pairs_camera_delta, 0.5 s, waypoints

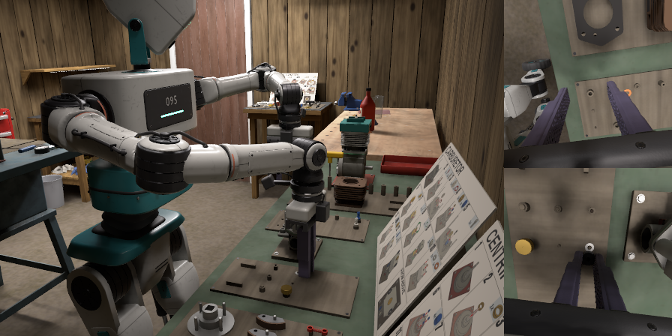R 119 221 894, 3 96 28, 44 -26 86, 18. L 116 37 1239, 3 96 28, 93 7 -35, 58. Base. Camera 480, -3 -96 -28

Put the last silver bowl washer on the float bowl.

R: position x=-5 y=+1 z=-5 rotation rx=+0.6 ry=+20.8 rz=+6.0 grip=-10 | L: position x=+0 y=+0 z=+0 rotation rx=-0.1 ry=+0.0 rz=-0.1 | base forward=+0 left=+0 turn_left=+0.0
